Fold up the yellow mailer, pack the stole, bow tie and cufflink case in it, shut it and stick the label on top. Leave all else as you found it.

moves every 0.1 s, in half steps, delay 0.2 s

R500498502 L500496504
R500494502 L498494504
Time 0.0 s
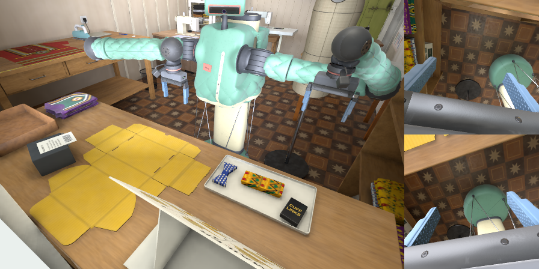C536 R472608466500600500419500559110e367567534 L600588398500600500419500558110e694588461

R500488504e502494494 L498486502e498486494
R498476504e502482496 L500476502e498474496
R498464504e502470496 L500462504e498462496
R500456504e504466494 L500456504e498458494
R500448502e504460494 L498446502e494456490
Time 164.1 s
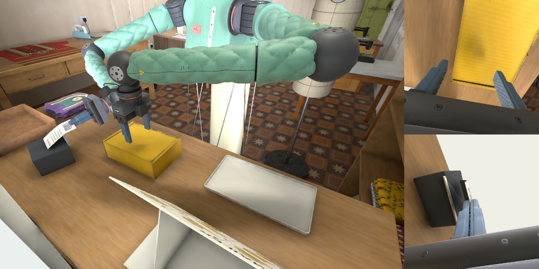C536 R381605410439514422491401489000e349580559 L449601388500600500549500587075e575532375

R588496506498488502500e513514471
R612494503498484502500e518516461
R622494499500482500500e522518453 L500496502500500500490
R630496498500480500500e526522449
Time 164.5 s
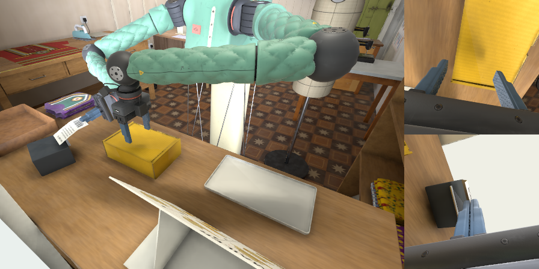C536 R394603412443514419492401489000e350581557 L449601388500600500549500587075e575532375

R632496498500480500500e530522445 L500498504500500500472
R628496498500480500500e532522447 L498496504
R618496501500480500500e532520449 L498496506500500498482
R600498504500484500500e528518455 L496496506
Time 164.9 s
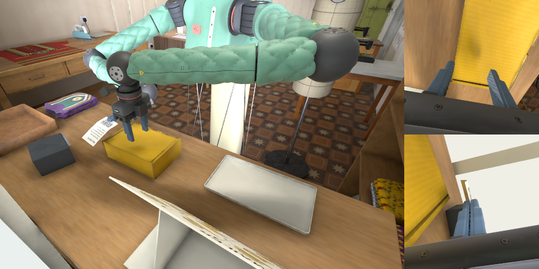C536 R420602411455514412494401488000e355585546 L449601388500600500549500587046e575532375

R578496505500488500500e522514465 L494496506500498500489
R552498508500492500500e515510479 L492496506
R527504511e508508494 L492500508500500500496
R511514512498498498500e504510502 L485506513
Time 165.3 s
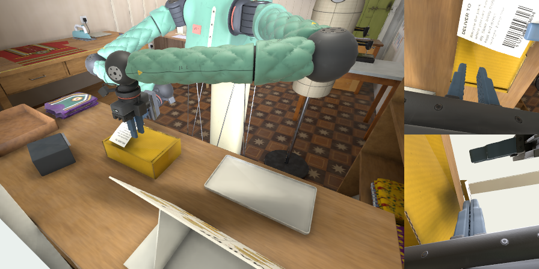C536 R442602410465514407495401487000e361589537 L449601388500600500549500587017e573532375

R505524512 L479510515498500500496
R502530510500500500500 L473516517
R504530508 L469518519500500500500
R504528508 L469522521
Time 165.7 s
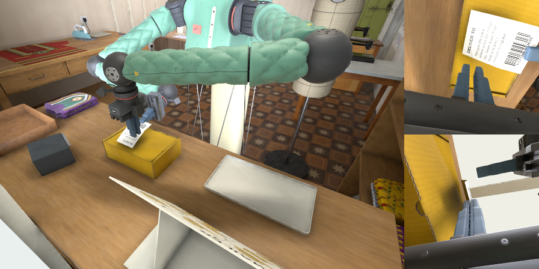C536 R446606412467514407495401487000e362592537 L446603390500600500549500587009e570533375

R502524508 L471522519500500500491
R502518506 L473518519
R502514504 L479512515
L486506511
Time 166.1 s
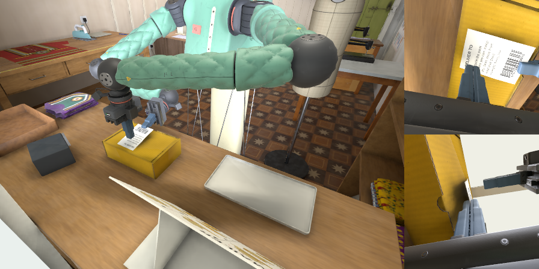C536 R446612413467514407495401487000e364595538 L439608394500600500549500587000e563536375

R500500504
hold
hold
L500512502
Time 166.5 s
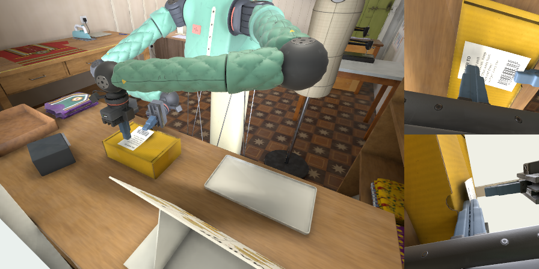C536 R447614413467514407495401487000e364597539 L436610395500600500549500587000e560537375

L500528502
L500532504
L500526502
L500520502
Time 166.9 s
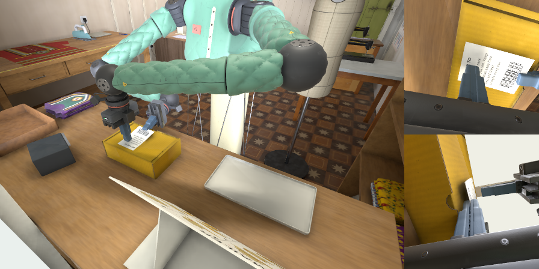C536 R447614413467514407495401487000e364597539 L436613395500600500549500587000e559539375

R500496502500500500510 L500514502
R500494502e498492496 L500512504
R500492502500500500514e498490494
R500494504
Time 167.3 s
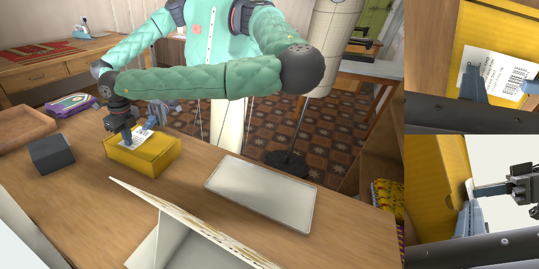C536 R446614413467514407495401487000e364597539 L436617395500600500549500587000e559541375

hold
R503498512
R505498522
R506496534
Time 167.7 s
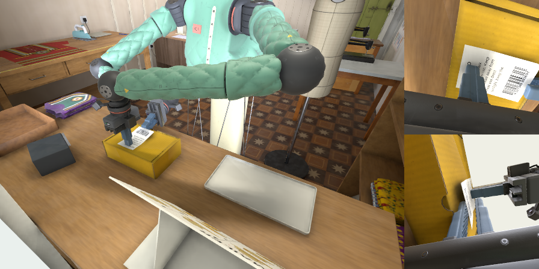C536 R446613413467514407495401487014e364595539 L436617395500600500549500587000e559541375

R498494540500500500503 L500508502
R474486537502500500500 L500498502
R447476530504500500505e460462544 L502488506
R425464525508500498500e448442552 L511484522
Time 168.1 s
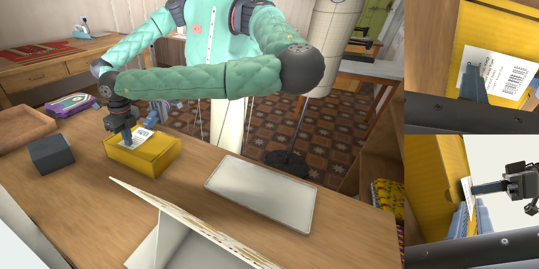C536 R447612418467514407495401487015e363596542 L436617395500600500549500587000e559541375

R413458520512500495504e445430559 L520484539
R398450507516500495500e444418557 L524490547
R393450491518500495510e450412548 L522496539
R395456485518500493500e458414542 L513512523
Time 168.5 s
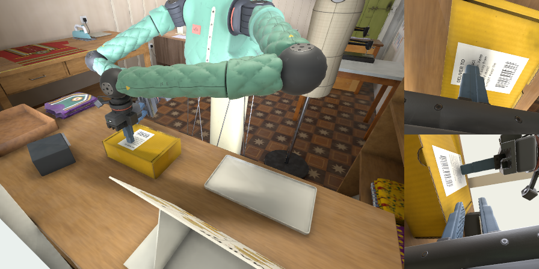C536 R433607423467520408493402482024e353586553 L438615399500600500549500587000e561540375

R401462484520500493511 L504522510
R405466486520500493500 L500520504
R409466486520500493510
R415472488520500493500 L500504502
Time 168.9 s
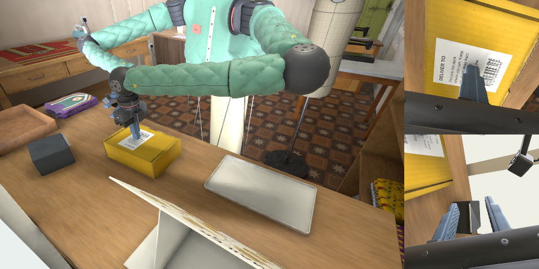C536 R411598421469533411489406469045e344568562 L441617404500600500549500587000e562541375

R423472487518500493511e483436517 L502498504
R434476491516500493500 L502490506
R448480492514500495504 L507482512
R468488497510500498500 L517482531e498494500
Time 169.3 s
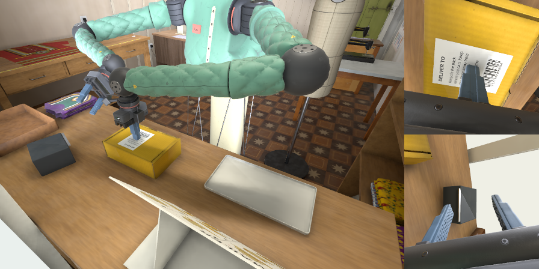C536 R393592418471546416484411456066e340554568 L441617404500600500549500587000e562541375

R488492501 L528488551e502496500
L526500543
L515510523
L504516510
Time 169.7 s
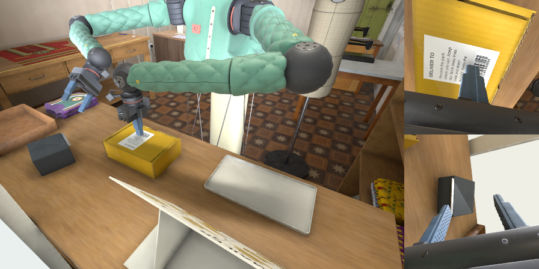C536 R385590417472553420482415450070e338547570 L444615410500600500549500587000e564539375

L502520504
L502512502
L502508502
hold
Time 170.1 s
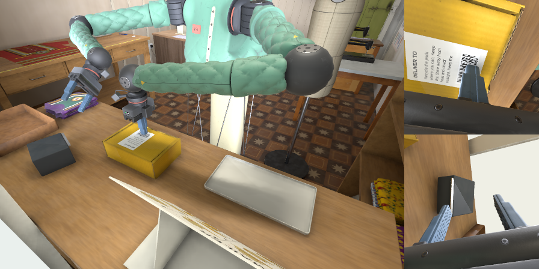C536 R385590416472553420482415450070e338548570 L446617413500600500549500587000e565541375

hold
hold
hold
R502496500
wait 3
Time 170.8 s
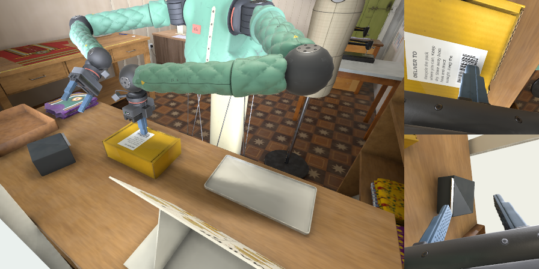C536 R385590416472553420482415450070e338548570 L446617413500600500549500587000e565541375

L502498502
L502486502500500500510
L502470502500500500507
L506456500500500500520
L518446491
L533438479500500500533e530472501
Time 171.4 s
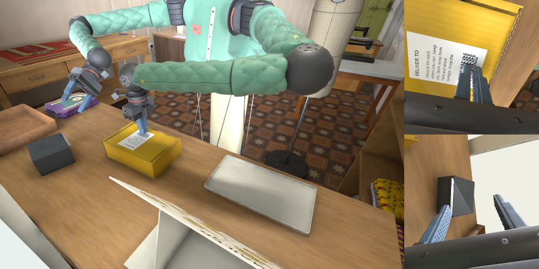C536 R385590416472553420482415450070e338548570 L446615413500600500549500587009e565540375

L550432464e552464502
L564428451500500500516
L574426445
L572426445500500500517
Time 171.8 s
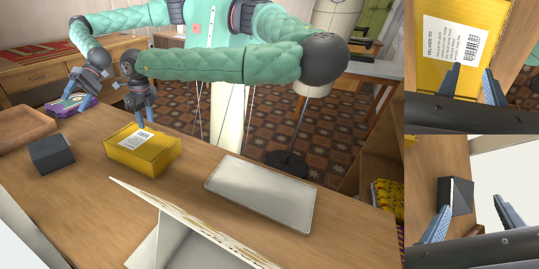C536 R385589416472553420482415450070e338547570 L452603408500600500549500587037e573534375

R502498502 L562440453
L550454462
L529472479
L510488494
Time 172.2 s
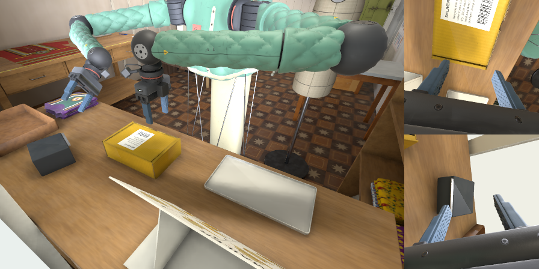C536 R385589416472553420482415450070e338548570 L466589397500600500549500587070e591528377

hold
hold
hold
hold
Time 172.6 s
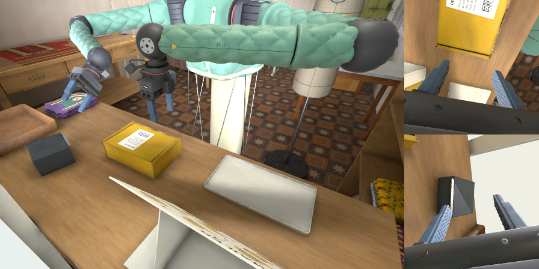C536 R385590416472553420482415450070e338548570 L470586394500600500549500587070e595528378

hold
hold
hold
hold
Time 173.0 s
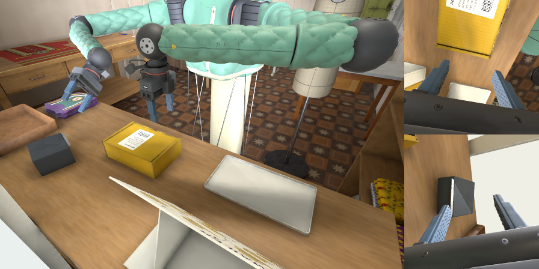C536 R385590416472553420482415450070e338548570 L470586394500600500549500587070e595528378

hold
hold
hold
hold
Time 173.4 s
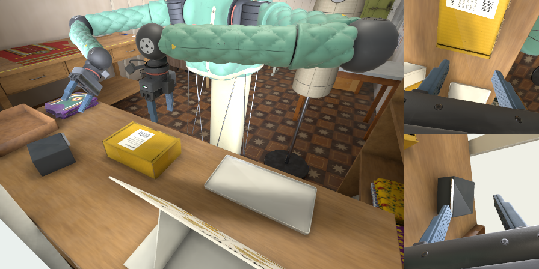C536 R385590416472553420482415450070e338548570 L470586394500600500549500587070e595528378

done
